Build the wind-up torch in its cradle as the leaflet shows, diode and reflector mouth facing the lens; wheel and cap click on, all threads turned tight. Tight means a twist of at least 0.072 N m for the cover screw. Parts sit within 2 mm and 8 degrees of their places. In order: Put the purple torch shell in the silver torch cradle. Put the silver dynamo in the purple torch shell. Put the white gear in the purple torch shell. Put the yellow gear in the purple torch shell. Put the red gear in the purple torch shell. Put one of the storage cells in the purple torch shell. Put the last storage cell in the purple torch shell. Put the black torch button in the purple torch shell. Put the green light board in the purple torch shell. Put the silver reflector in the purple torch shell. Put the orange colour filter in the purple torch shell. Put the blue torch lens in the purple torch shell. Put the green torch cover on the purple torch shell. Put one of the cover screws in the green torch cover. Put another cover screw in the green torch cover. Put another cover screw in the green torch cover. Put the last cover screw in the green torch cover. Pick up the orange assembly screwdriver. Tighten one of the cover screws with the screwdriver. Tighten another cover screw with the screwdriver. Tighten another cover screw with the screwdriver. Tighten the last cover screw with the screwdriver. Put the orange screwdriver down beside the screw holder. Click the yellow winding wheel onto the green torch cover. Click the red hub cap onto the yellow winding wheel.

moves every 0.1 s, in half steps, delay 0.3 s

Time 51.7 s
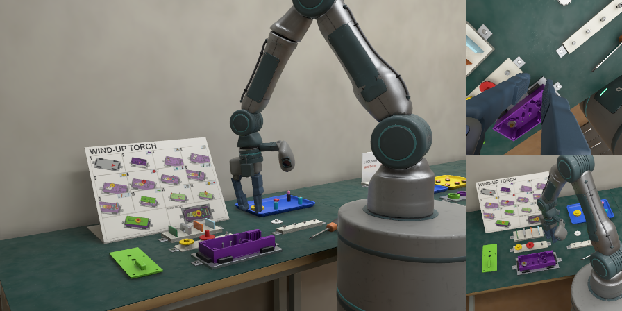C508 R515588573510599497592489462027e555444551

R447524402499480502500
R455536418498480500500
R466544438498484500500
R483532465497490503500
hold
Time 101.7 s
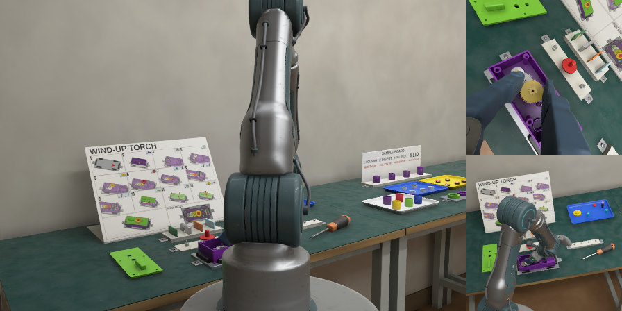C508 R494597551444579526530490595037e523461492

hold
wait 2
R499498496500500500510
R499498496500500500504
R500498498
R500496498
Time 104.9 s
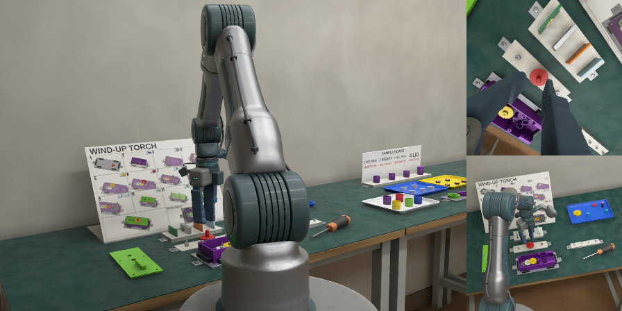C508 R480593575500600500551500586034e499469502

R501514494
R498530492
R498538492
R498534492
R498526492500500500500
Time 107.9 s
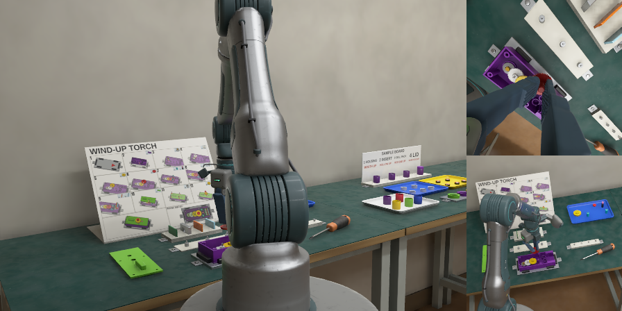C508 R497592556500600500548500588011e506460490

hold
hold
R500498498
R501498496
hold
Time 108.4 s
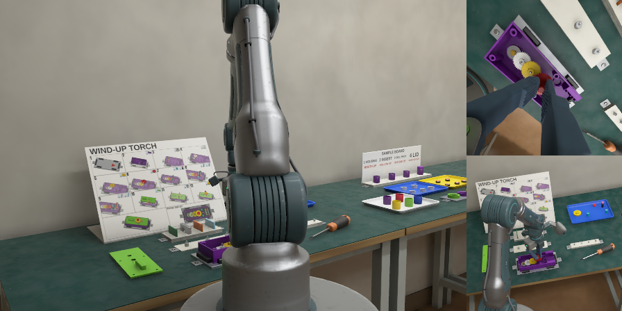C508 R503595551500600500546500589011e509459489

R503500495
R501504498
R501508498
R500508498
R499508496
R499508496500500502500
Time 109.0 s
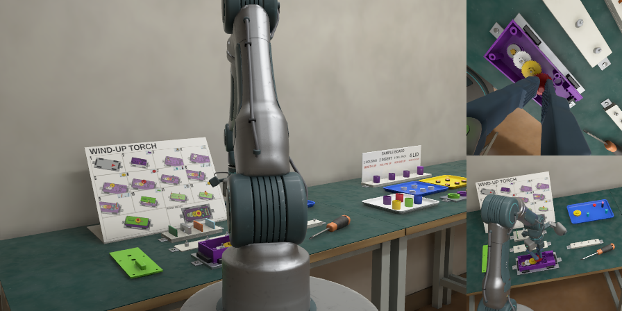C508 R503596550500600500546500589011e509459489

R499510496
R501508496
R499504496
hold
hold
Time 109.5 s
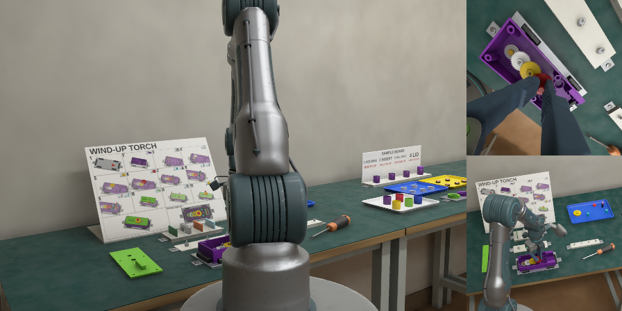C508 R503599550499600500546500589011e509460491

R499500496500500500505
hold
R501498498
R501494498
R500480498
R500470498
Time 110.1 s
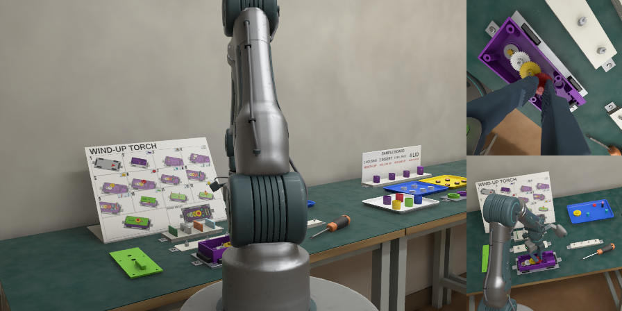C508 R503599550499600500547500589016e509460491

R500474498
hold
hold
hold
R500496498
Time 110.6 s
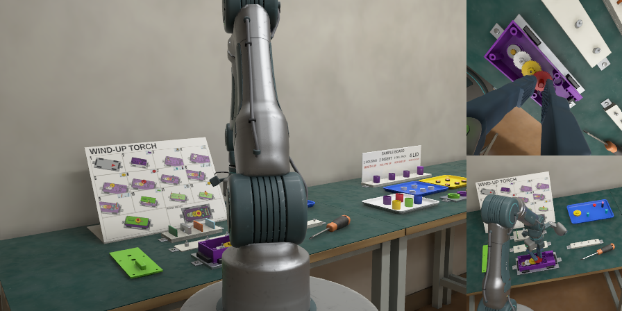C508 R503595550499600500546500589016e509459488

R500486498e499492502
R500470498e499476504
R500454498e499460502
R500444498e500454498
R501442498e499454496
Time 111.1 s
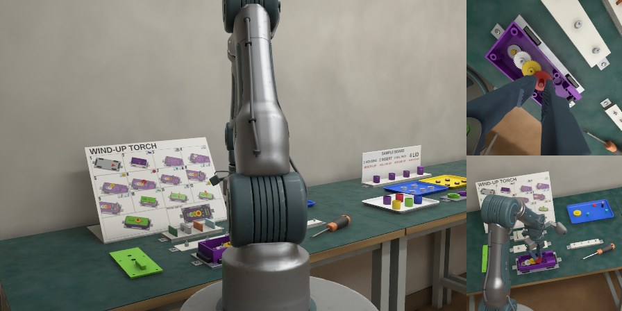C508 R503595550499600500546500589016e509458488

R501448498e500456500
R499456496e499458504
R499466496e497462513
Re497476513
hold
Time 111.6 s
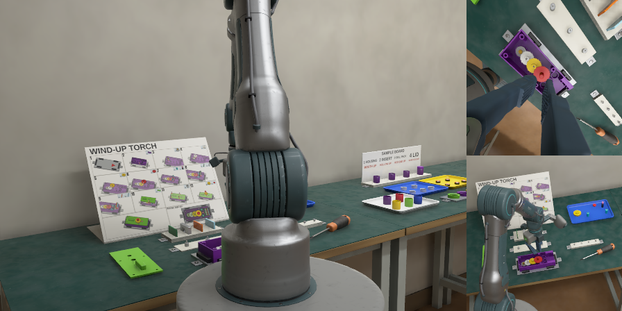C508 R503582550499600500546500589016e510447487

hold
R500494498
hold
hold
B500496500
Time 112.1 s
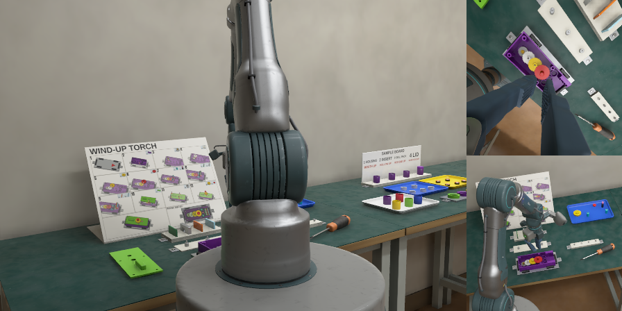C508 R503578550499600500546500589016e509441489

B501489500
B501480500
B502471500
B503462500
B503454500
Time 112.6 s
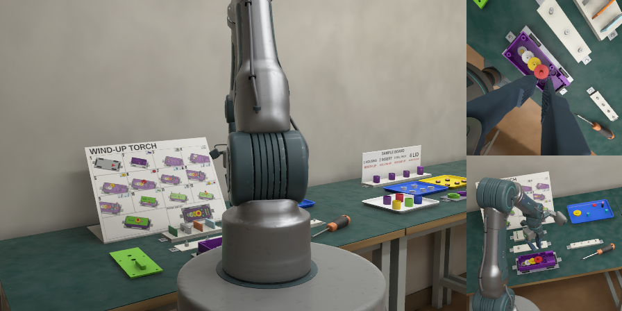C508 R504578551499600500546500589016e511441489

B503447500
B504441500
B505435500
B505431499
B505428499
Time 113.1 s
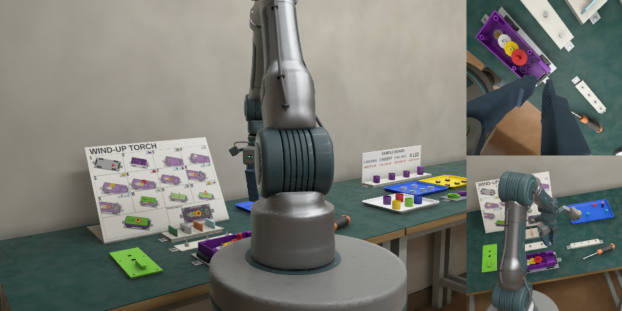C508 R519578565499600500546500589016e525441503

B505426500
B505425500
B505425500
B505426500
B505428500
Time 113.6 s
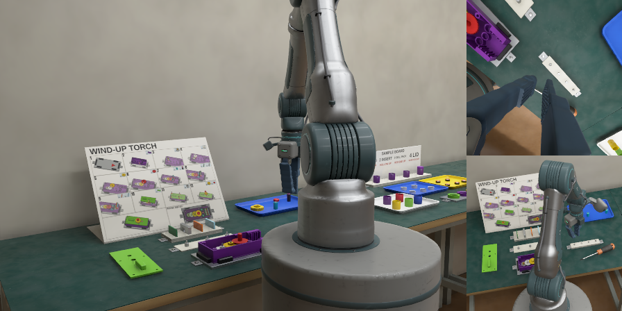C508 R544578590499600500547500588016e550441528

B505432500
B505437499
B504442500
B503449500
B503456500
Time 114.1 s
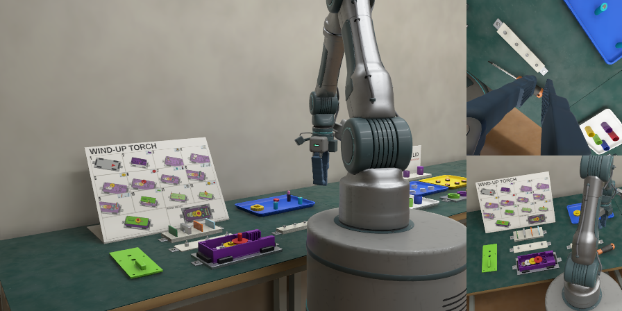C508 R571578616499600500547500588016e577441554

B503464499
B502473500
B501482500
B500491500
hold
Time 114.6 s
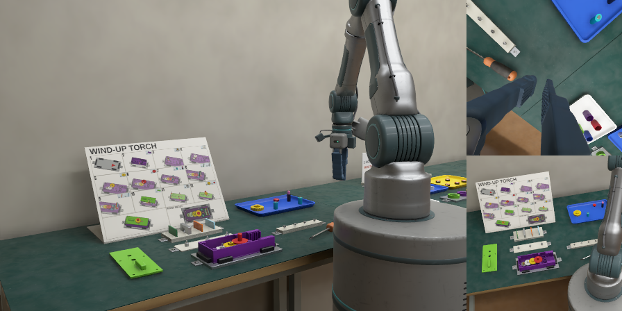C508 R589578634499600500547500588016e595441571

hold
hold
hold
hold
hold
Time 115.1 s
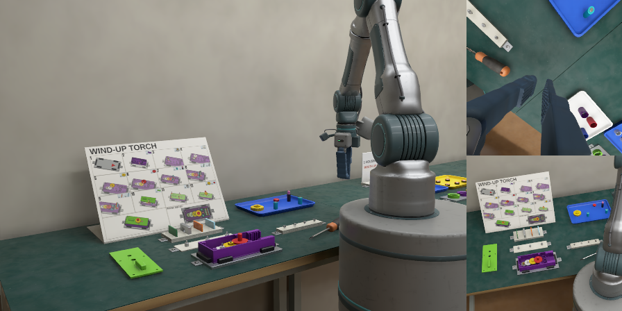C508 R592578637499600500547500588016e598441574

R480502503497462497518
R461504509495424495500
R448506513494404493500
R448504513494402493500
R449504512492402494500
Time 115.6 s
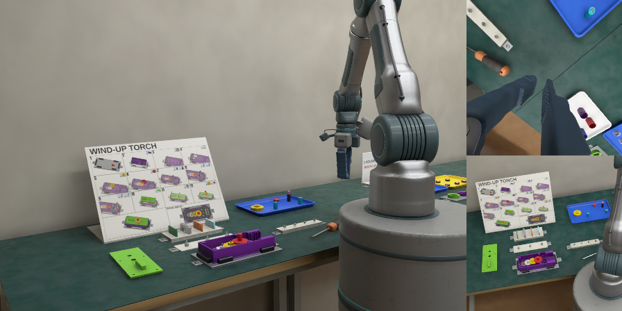C508 R591578637499600500539501592016e598441575

R449502512490404494500
R449500512491406496500
R448500513489404497500
R449500512486404495500
R450502514486404495500
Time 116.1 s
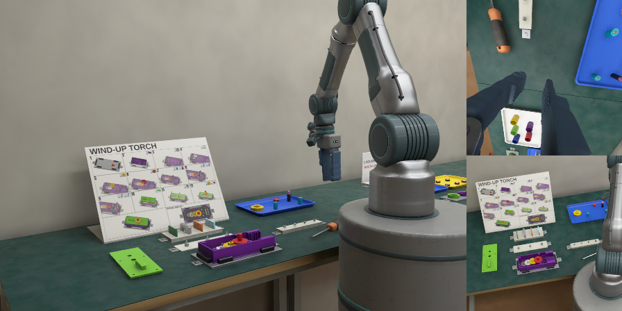C508 R578580641508600495456508589034e589446581

R450500514486406495500
R450500514484406494500
R448500515482406494500
R448502515482406492500
R448504515482406492500
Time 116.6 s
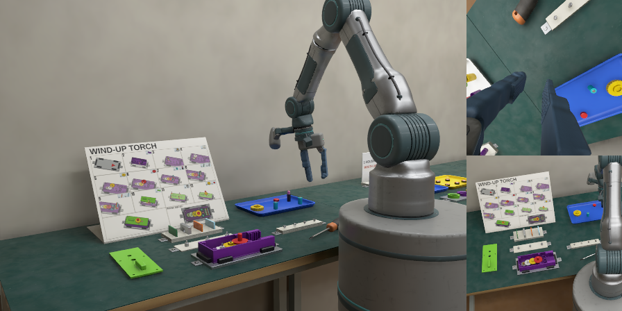C508 R565580645517598495405518524034e579450585

R448506515479406491500
R450508514477406491500
R452510514475406490500
R454516513474408488500
R456524513474408486500
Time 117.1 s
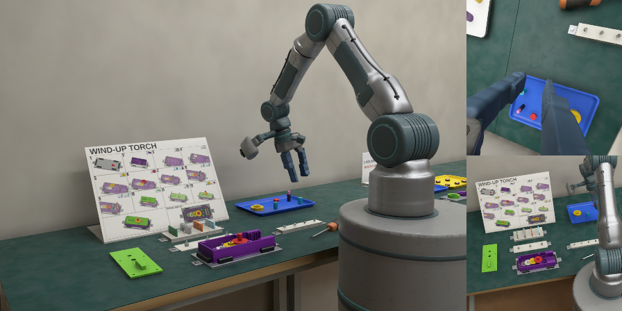C508 R552582649529596497421522443034e568457589

R465534510474408486500
R477538508474414486500
R488526503483446490500
R496510501
R501498498500498500500
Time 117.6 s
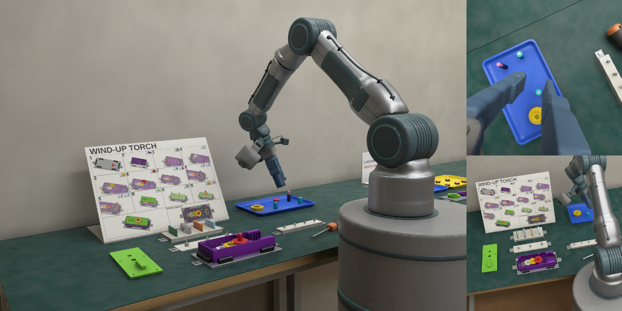C508 R541587653539592504492508401034e557466592

hold
R501500498500500502490
R504518499
R508534498
R508544498
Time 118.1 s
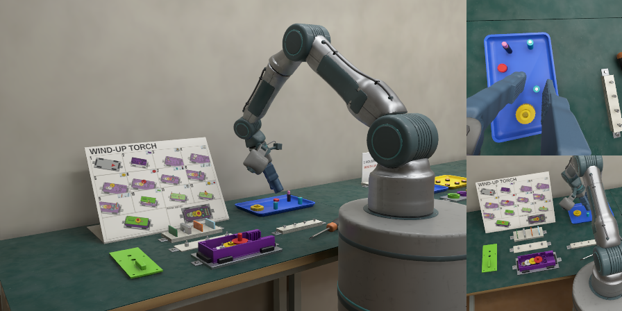C508 R539591654542591507517500401034e554468593

R506540499
R504532501
R503522503
R500512502
hold
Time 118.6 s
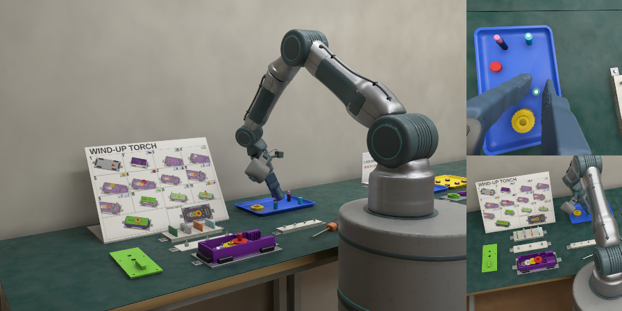C508 R540599654542591507516500401024e553473595

hold
hold
R502496500500500500487
hold
hold
R500498498
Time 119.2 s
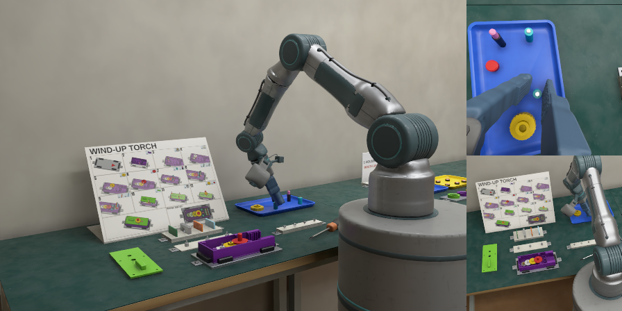C508 R540603654541591507516500401024e552475597

R500490498500500500497
R500478498
R496458484500500502500
R491438461
R483434436500498502500
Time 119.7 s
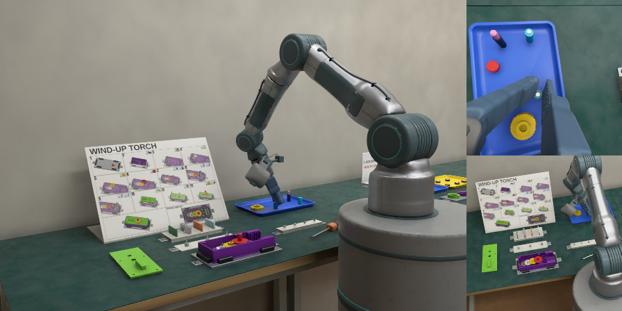C508 R540602655541591507516500401009e553475597

R485458448
hold
hold
hold
hold
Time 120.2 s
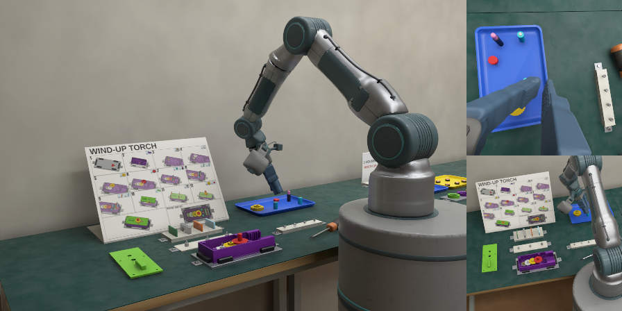C508 R538590645540591508517501402009e554464588

R499498504507532513525
R495500514513566528500
R495500520516584533500
R493500520514584534500
R492502518514584532500
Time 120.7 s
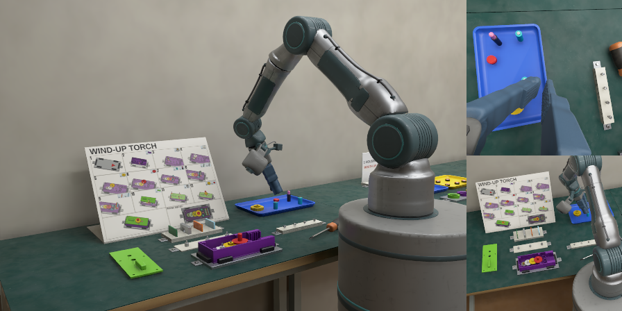C508 R537590645538592506510502401009e555464588

R494504518511586530500
R495510514511586528500
R494512510510580526500
R497508503506552517500
hold
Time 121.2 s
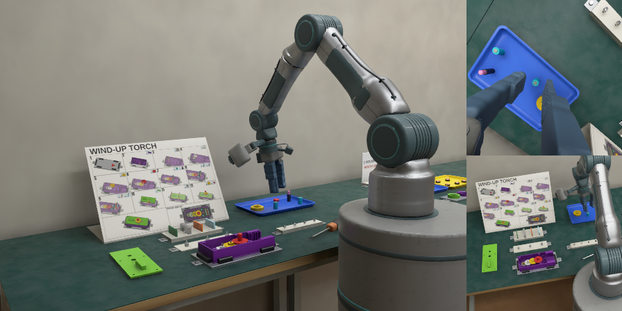C508 R535592651513599498438507422034e564462592

hold
R500498498
R500500498500498500490
R500516498
R500532500
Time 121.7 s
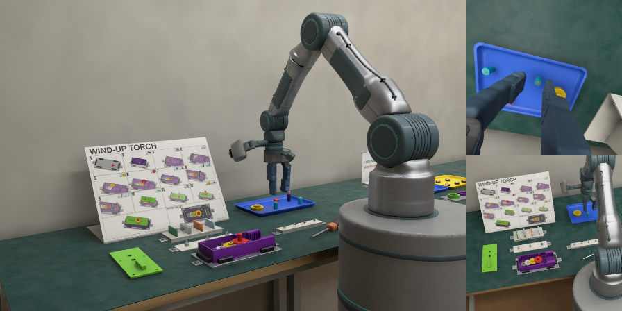C508 R534594652500600500413500451034e567461593

R502540501
R502536501
R504528501
R504522499
R504510499
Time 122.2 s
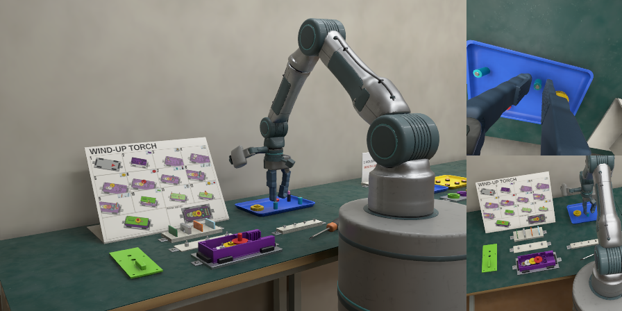C508 R535600653500600500413500451024e566465596

R501502498
hold
hold
R500498498502498500487
hold
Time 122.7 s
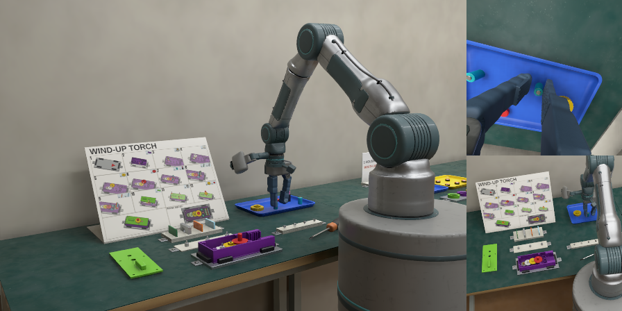C508 R535604653500600500413500451024e565468598

R500496498500500500500
R501496498500500500495
R501494498500500500500
R501484498
R499468494500498500500
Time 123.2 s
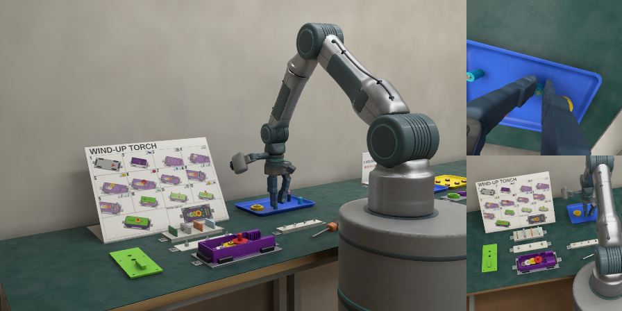C508 R535604653500600500413500450014e565467598

R492454465500482500500
R482448432500464500500
R475456405500452500500
R470468394500448500500
R471478388498446499500
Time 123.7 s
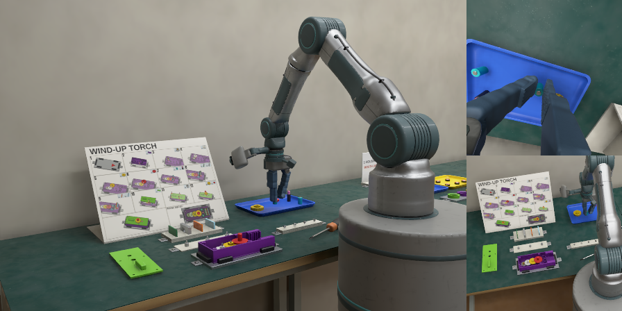C508 R534598649500600500418500443014e566464595

R470480386498446499500
R470484386498448500500
R470488386498448500500
R470490384498448500500
R468492384498446500500
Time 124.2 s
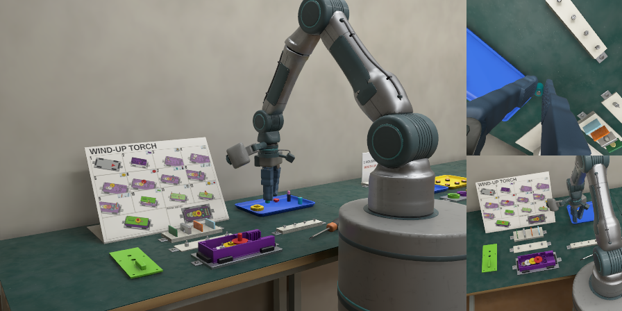C508 R527591622500600501452501412014e564452578

R468492386498446500500
R470494386498448500500
R470496386498448500500
R470498386498448500500
R470502386498446499500
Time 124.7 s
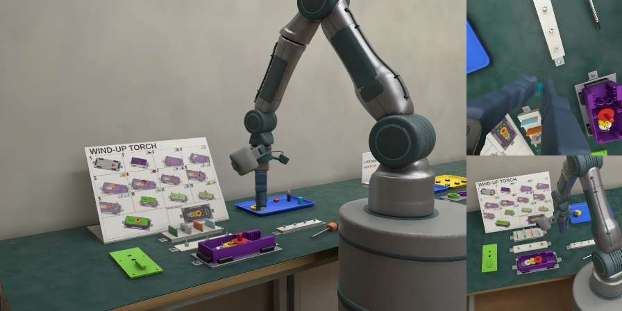C508 R519589593500600501497501400014e561445562

R471504388498448500500
R474512399498452500500
R480516418498460500500
R488512451496476501500
hold
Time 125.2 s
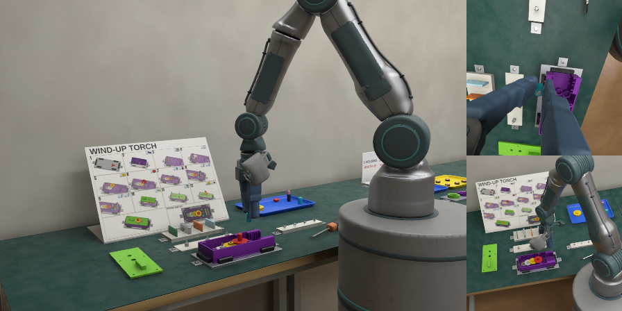C508 R512590565500600501542501409014e556443548

R501500498498500500500
hold
R502498500
hold
hold
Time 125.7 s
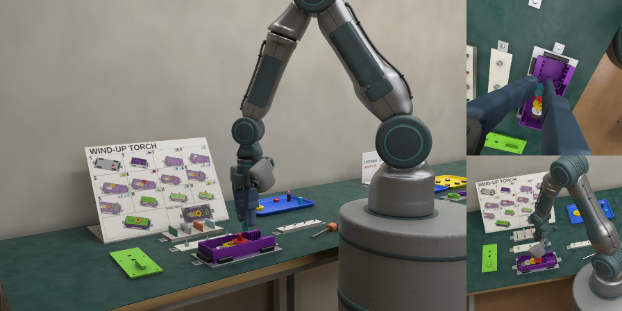C508 R510592557500600500555500416014e553444544

R502498501
hold
R502498501
R504496501
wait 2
R502498500
R500500502
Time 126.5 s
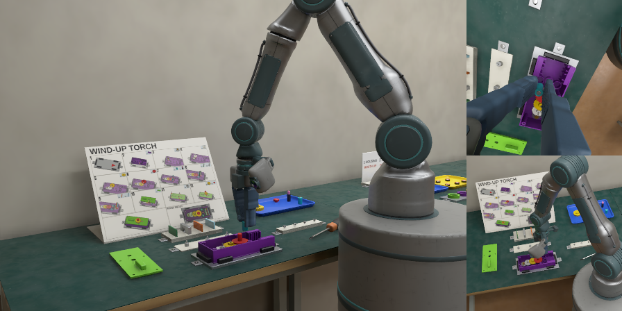C508 R510592557500600500554500416014e553444544

R499502502
R500504502
R502506500
R502506500
R502508500
R502508500
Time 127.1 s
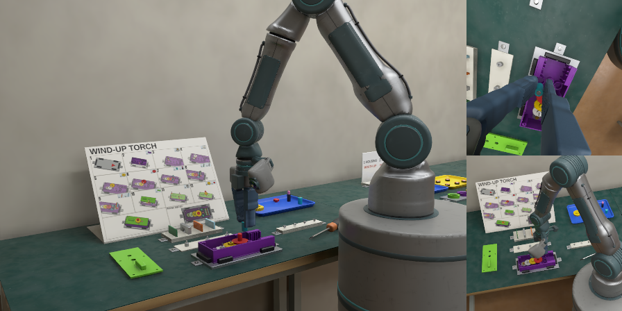C508 R509593557500600500554500416014e552444544

R502508500
R502506500
R504506501
R504506501
R502506500
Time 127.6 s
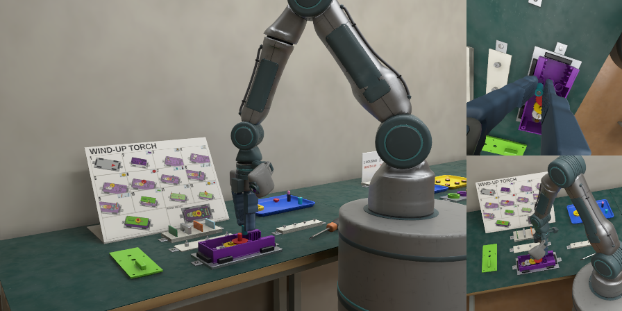C508 R509595557500600500554500416014e550445545

R502508500
R502508500
R502508500
R502506500
R502506500
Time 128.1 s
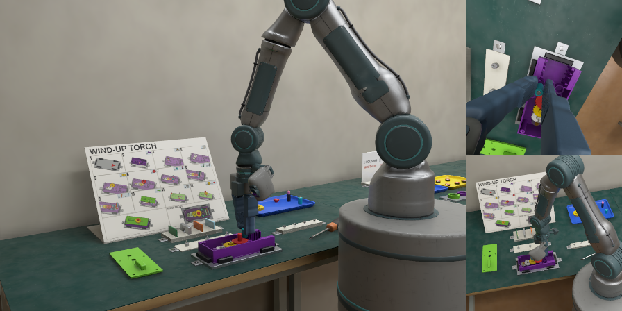C508 R510598557500600500554500416014e548447545

R504504499
hold
hold
hold
R502500500498500500500
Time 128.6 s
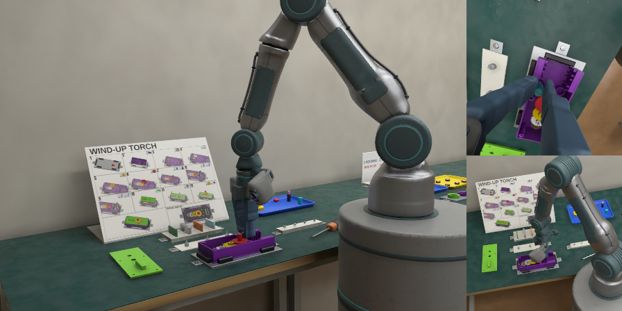C508 R510600557500600500554500416014e546448546

hold
R502500501
hold
hold
R502498500
R502496500
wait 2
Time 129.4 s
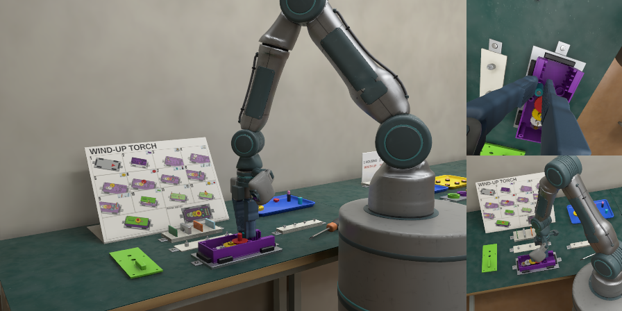C508 R510600557500600499554500416014e546448546

hold
R502498501500500502510
R502498501500500502504
R502496500500500500500
R502498500
R502488500
R504470499
R504466499
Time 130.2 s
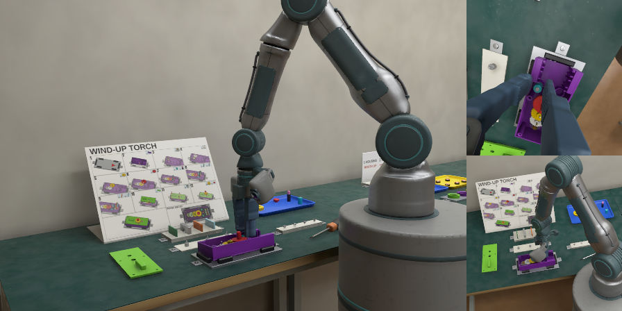C508 R510600557499600499554500416022e546448546

R504478499
hold
hold
hold
hold
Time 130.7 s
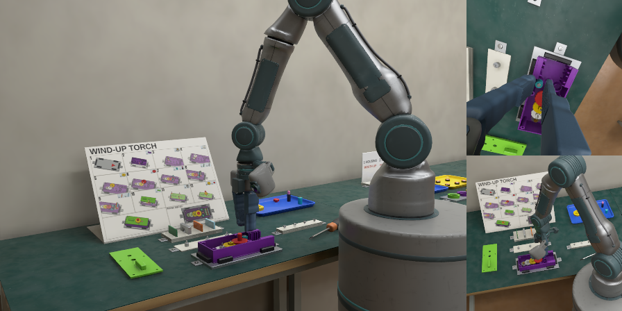C508 R510595557499600499554500416018e550445545

R515486529500502500516
R529476561500504500500
R542476589500506502500
R548482597502506500500
R550488603502506500500
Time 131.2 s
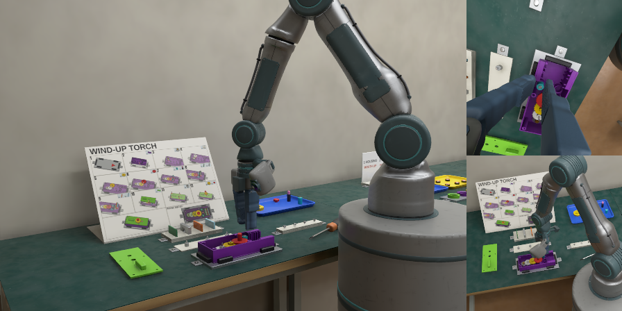C508 R511594561500600499554499416018e551445546

R550490605502506500500
R550492605502506500500
R550492605502506500500
R550494605501506498500
R548496606501506498500
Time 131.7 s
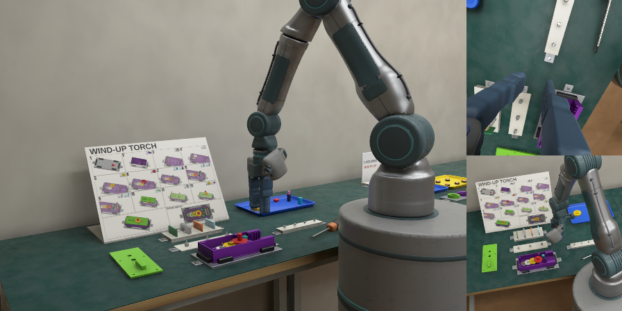C508 R522590586499600499549500413034e561443557

R548498606502506500500
R548498606504506499500
R550498605504508499500
R548498604
R548500604501506498500
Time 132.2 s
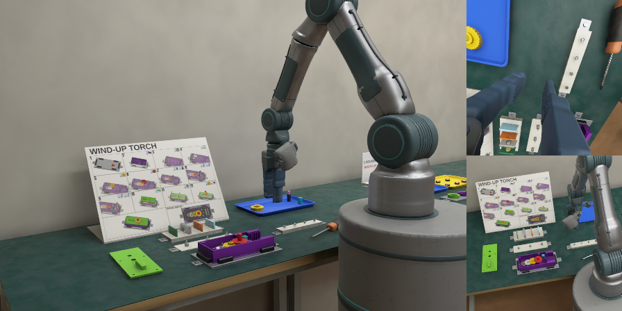C508 R534590612498600498545499410034e567446570

R548500606501508498500
R548502606502508500500
R548502604504506499500
R547506602504506499500
R547508600501506498500
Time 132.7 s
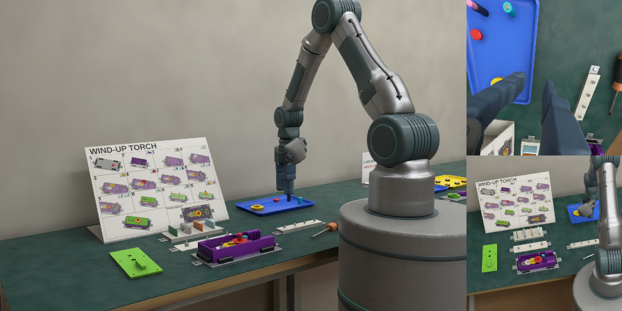C508 R546590640499600499539499408034e573451584

R543514591501506498500
R534516574502506500500
R518512541
hold
hold
